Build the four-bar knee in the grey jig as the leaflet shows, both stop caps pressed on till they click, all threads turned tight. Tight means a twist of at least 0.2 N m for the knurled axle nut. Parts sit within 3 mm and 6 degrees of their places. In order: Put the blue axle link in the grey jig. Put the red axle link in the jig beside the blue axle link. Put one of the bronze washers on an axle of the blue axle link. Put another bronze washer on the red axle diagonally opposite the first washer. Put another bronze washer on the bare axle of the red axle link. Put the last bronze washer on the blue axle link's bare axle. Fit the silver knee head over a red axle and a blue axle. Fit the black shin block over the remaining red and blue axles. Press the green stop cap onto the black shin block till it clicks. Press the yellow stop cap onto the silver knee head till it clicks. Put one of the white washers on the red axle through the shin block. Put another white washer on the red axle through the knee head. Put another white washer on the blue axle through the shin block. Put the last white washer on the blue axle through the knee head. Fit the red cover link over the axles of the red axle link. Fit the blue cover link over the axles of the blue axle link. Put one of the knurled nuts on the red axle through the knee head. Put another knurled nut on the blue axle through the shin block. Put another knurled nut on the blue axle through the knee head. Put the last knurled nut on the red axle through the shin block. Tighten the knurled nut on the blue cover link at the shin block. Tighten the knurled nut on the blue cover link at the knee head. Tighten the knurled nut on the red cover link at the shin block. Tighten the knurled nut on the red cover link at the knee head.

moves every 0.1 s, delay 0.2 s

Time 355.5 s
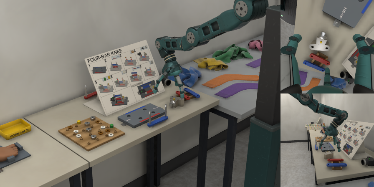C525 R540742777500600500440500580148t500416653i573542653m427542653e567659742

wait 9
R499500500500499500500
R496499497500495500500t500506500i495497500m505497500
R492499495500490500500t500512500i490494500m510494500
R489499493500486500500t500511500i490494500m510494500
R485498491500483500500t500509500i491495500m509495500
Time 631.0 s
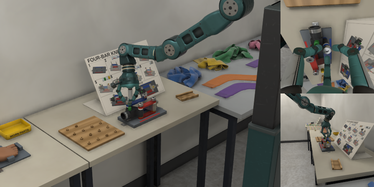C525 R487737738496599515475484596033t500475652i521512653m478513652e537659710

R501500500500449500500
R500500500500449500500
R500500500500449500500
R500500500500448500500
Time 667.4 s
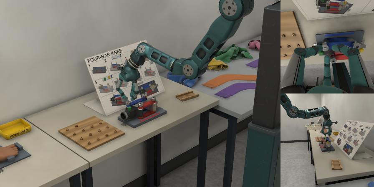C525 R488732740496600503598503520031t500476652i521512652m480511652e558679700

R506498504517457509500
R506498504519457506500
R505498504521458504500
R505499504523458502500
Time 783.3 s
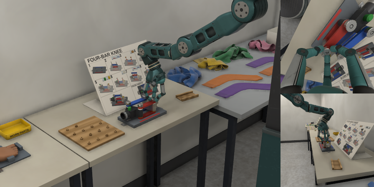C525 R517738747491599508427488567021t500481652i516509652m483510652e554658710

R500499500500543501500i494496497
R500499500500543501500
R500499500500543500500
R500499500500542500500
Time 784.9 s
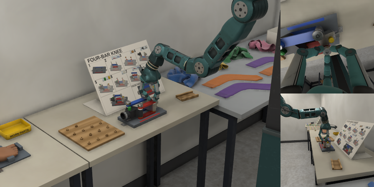C525 R516738748512599498599488491021t500481652i516509652m483510652e571678698

R500499500501521500500
R500498500501512500500
hold
hold
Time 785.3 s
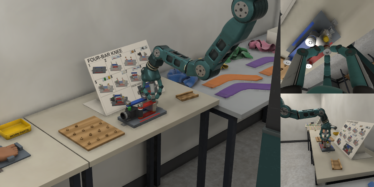C525 R516738748510599494586488450021t500481652i516509652m483510652e572679695

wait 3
R500498499
hold
hold
Rt500502499i497498499m503498499
R500498500500499500500t500500499i499500500m499500500
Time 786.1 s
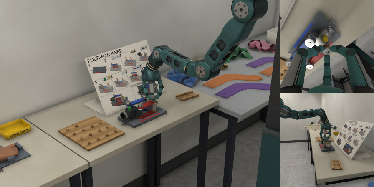C525 R516738747510599494584488447021t500481652i516509652m483510652e572679694

R500498500500498500500t500499500i501500500
R501498500500497500500t500498500i501501499m499501500
R501499499500491500500t500498500i502501499m498501499
R500499499499483500500t500497500i503501500m497502500
R500500499499473500500t500497500i504502500
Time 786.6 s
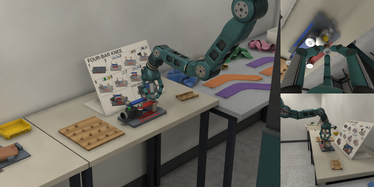C525 R516737748510599494585488449024t500479652i518510653m482510652e572679695

R500500500500464500500
R500500499500457500500t500498500i502501500m498501500
R500499500500453500500
R500500499500451500500
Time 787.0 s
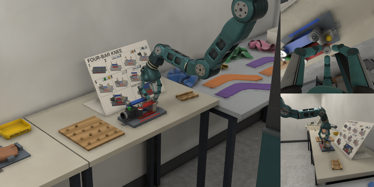C525 R517737747512599498598488484031t500476652i521512652m480512652e572678697

R500500500500451500500
R500500500500450500500
R500500500500450500500
R500500500500451500500
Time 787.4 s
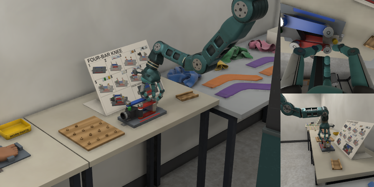C525 R517737747511599506585488551034t500475652i522512652m478513652e569674703

R501499500500451500500
R501499500500451500500
R500500500499451500500
R500500500500451500500
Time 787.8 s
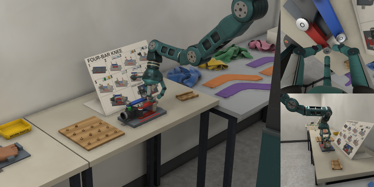C525 R517737747503599512529487595034t500475652i522512652m478513652e563667708

R500500500500451500500
R500500500500450500500
R500499500500450500500
R501500499500451500500
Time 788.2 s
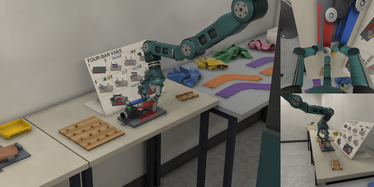C525 R517737747495599512468487594034t500475652i522512652m478513652e557661711

R500500500500451500500
R500500500500451500500
R500500500501450500500
R500500500501451500500
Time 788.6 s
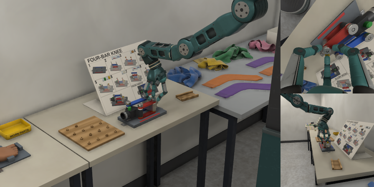C525 R517737747488599505410487541034t500475652i522512652m478513652e554660708

R500500500500451499500
R500500500500451499500
R500500500500451500500
R500500500500451501500
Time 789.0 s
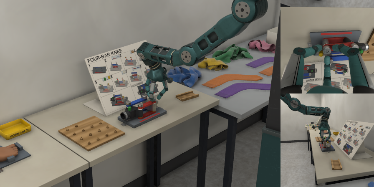C525 R517737747488599496405487471034t500475652i522512652m478513652e557666702

R499500500500450500500
R500500500501451500500
R499500500501451501500
R500500500500454500500
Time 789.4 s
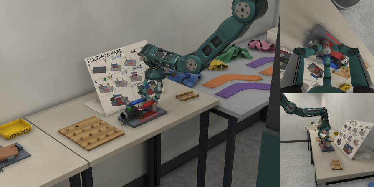C525 R517737747494599489449487415034t500475652i522512652m478513652e562673697

R500500500500459500500
R500501501500467500500
R500502500500475500500
R500501500500487500500
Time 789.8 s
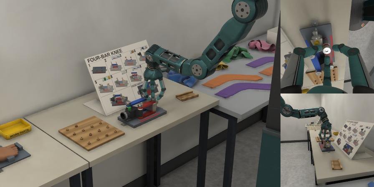C525 R516737747502599488513488402034t500475652i522512652m478513652e568678694

R500500500500496501500
hold
R501500500
Rt500502500i498499500m501499500
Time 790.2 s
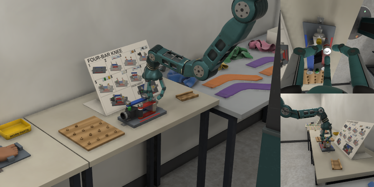C525 R516737747504599489535488407034t500475652i522512652m478513652e569679693

Rt500504500i496498500m503498500
R499500500500501500500t500504500
Rt500504500i496498500m503498500
R500500500500501500500t500503500m503498500
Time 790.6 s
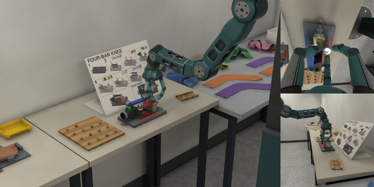C525 R517737748504599488535488407031t500476652i520512652m479512652e569679693

Rt500503499i496498498m503498499
R500500500500503500500t500506498i492495496m507496497
R500500500500509500500t500505498i493496497m505497497
R500500500500516500500t500505498i493496497m506496497
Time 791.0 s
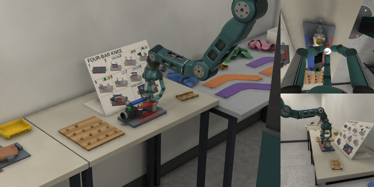C525 R516737748504599488534488407023t500480652i517510652m483510652e569679693

R500500499500524499500t500506497i491495496m507496497
R500500499500531499500t500507496m508495496
R500500499500536500500
R501500499500539500500t500509496i490494494m509495495
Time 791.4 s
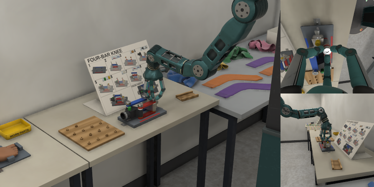C525 R517737748501599488512488402020t500481652i516509652m484509651e568678694

R501500499500541500500t500508497i490494495m508495496
R500500499500541500500t500507497i492495496m507496497
R500500499500541499500i492495496
R500499499500541499500i492495496
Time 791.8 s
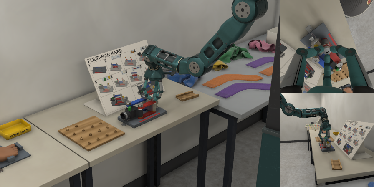C525 R517737747494599489458487410019t500481651i515509651m485509651e563674696

R500500499500541500500
R500500499500541500500
R500499499499541500500
R500500499499541500500
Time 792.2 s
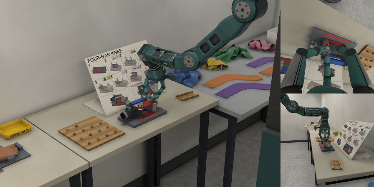C525 R517737747489599494414488450020t500481651i515509651m484509651e558669700

R500500499500541500500
R500499499500541500500
R500499499500541500500
R500500499500541500500i493495496m507495496
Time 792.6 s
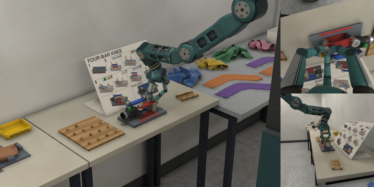C525 R517737747487599501401487507020t500481651i515509651m484509651e555663705

R499500499499541500500i493495496m507494496
R499500499499541500500i493495496m507494496
R499499499500541500500i493495497m507494496
R499499499500541500500i493495497m507494496
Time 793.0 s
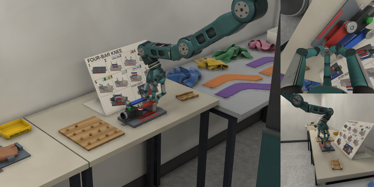C525 R517737747490599508423487562020t500481651i515509651m484509651e554659710

R499500499500541500500i493494497m507494497
R499500500500542500500i493494496m507494496
R499500500500542501500i493494496m507494496
R500500500499541501500i493494496m507494496
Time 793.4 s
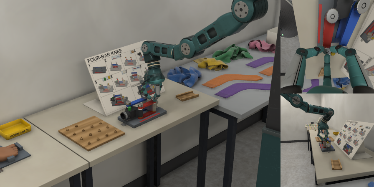C525 R516737747497599512472487595020t500481651i515509651m484509651e557661711

R500500500499541500500i493494496m506494496
R499500500500541500500i493494496m506494496
R499500500500541500500i493494496m506494497
R500500500500541500500i493494496m506494497
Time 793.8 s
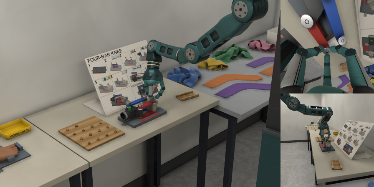C525 R516737747504599511531488594019t500481651i515509651m485509651e563666709

R500500500500541500500t500509496i492493495m508493495
R500500500500541500500t500508497i493493496m507493496
R500500500500541500500i492493495m507493496
R500500500500541500500t500504498i497496498m501497499
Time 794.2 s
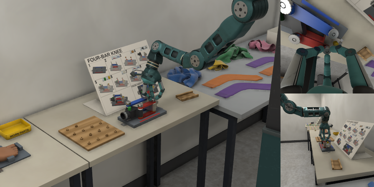C525 R516737747510599507579488559019t500481651i515509651m485509651e568672704

R500500500500541500500i499497499m500498500
R500500500501540500500i499497499m499498500
R500501500501538500500i499497499m500497500
R500501500500535500500i498496499m500497500
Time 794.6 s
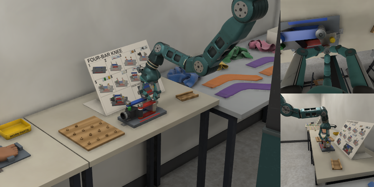C525 R516737747512599500599488504019t500481651i515509651m485508650e571677699

R500501500500528500500i498496499m500497500
R500501499500520500500i498496499m500497500
R500501499500511500500i498496498m500497499
R500501499500504500500i498496498m500497499
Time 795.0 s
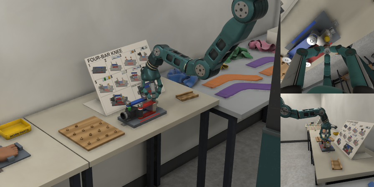C525 R516737748511599494589488456019t500482651i515509651m485509651e571679696

Ri498496499m500497500
Ri498496499m499497500
Rt500503499i499497499m500498500
Rt500501500i499499500m500499500
R500501499500499500500t500499500i500500499m499500500
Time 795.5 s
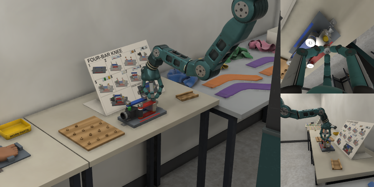C525 R516737748510599494584488447019t500482651i515509651m485509650e572679695

Rt500499500i501501500m499501500
R500501500500497500500t500498500i502501500m498501500
R500500500500491501500t500498500i502501500m497502500
R501499500501484503500t500498500i502501500
R501500500502474504500
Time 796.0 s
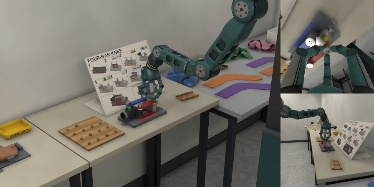C525 R516737747510599494585488449022t500480651i517510651m484509650e572679695

R501500499502464506500t500499500i502501500m498501501
R501500500500458507500t500498500i503502500m497501501
R501501501499454506500t500498501i503502501m497502502
R500500502500452504500t500498501
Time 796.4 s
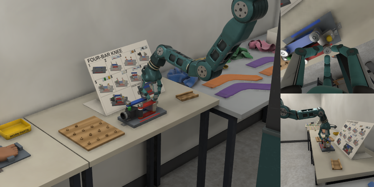C525 R516737747507600498597492475026t500478652i519511651m482510650e574680695

R499500501500452502500m498501501
R499500500500452501500t500499500
R500500500500453500500
R500500500499456500500
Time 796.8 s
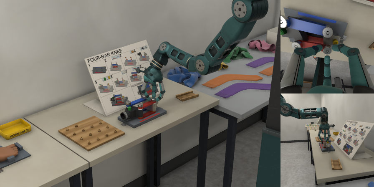C525 R517737747500600500587500549032t500475652i522512652m479512652e572675703

R499499500499460500500
R499500500500467500500
R500501500500476500500
R500501500500487500500
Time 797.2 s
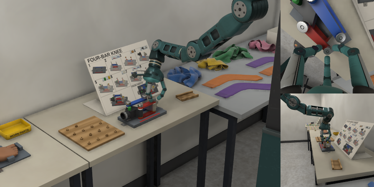C525 R517737747500600500540500592033t500475652i522512652m478512652e563663713

hold
hold
R500500500500500500500
hold
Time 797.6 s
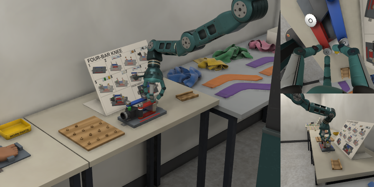C525 R516738747500600500518500598033t500475652i522512652m478512652e559656717

hold
hold
hold
hold
R501501500
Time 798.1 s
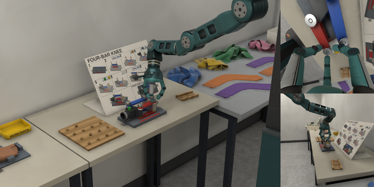C525 R516738747500600500518500598033t500475652i522512652m478512652e558655717

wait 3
Rt500505500i496498500m504498500
R500501500500501500500
Rt500505500i496498500m504498500
R500500500500501500500t500502499i497498499m503498499
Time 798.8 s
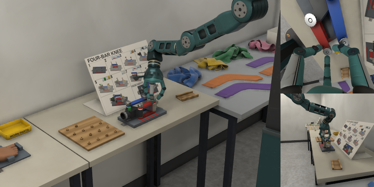C525 R517738747500600500518500598032t500476652i521512652m479512652e558655717

R500500501500501500500t500510496i487492494m513493494
R500500500500502500500t500516492i479488488m521488488
Rt500517491i478487486m522487486
R500499500500502500500t500516492i480488487m520488487
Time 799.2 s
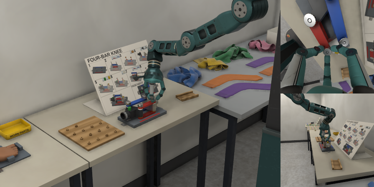C525 R517738747500600500519500598022t500481652i517510652m483510652e559655718

R500499501500508500500t500514493i480489488m520489488
R500499501500515500500
R500499500500523500500
R500499500500528500500
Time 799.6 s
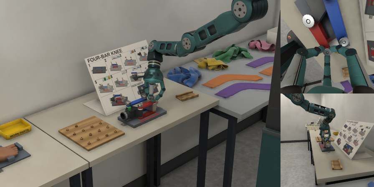C525 R517738747500600500525500597020t500482651i516509651m484509651e560657717

R500499500500531500500
R500499500501532500500
R500499500501532500500
R500499500500531500500
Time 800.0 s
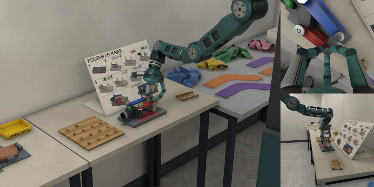C525 R516738747500600499560500580020t500482651i516509651m484509651e566667711

R500499500500531501500
R500499500500532500500
R500499500500531500500
R500499500500531500500
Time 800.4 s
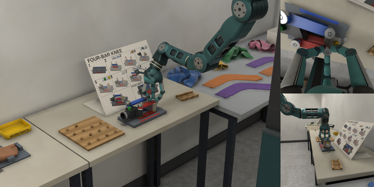C525 R516738747500600500589500545020t500482651i516509651m484509651e572675703

R500499500501531500500
R500499500501532500500
R500499500500532500500
R500499499500531500500
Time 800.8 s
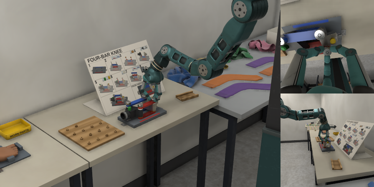C525 R516738748500600500600500500020t500482651i516509651m484509651e576680696

R500499499500526500500
R500499500500520500500
R500499500500511500500
Ri482489489m519488488
